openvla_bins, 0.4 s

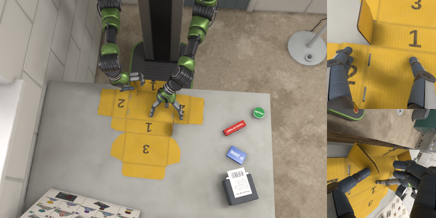R -119 -112 1466, 68 22 69, 71 -43 -56, 45, tips 0 -31 129, 12 31 130, -12 31 131. L 14 30 1477, 1 79 61, -100 -4 7, 126, tips 0 74 145, 12 -72 146, -12 -73 146. Base. Camera 1435, -1 -31 -95

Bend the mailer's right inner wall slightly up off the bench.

66 138 116 134 134 146 93 128 128 128 128 128 128 128 128 128 128 128 128 128 128 128 231 128 127 129 128 128 128 128 129 129 128 128 128
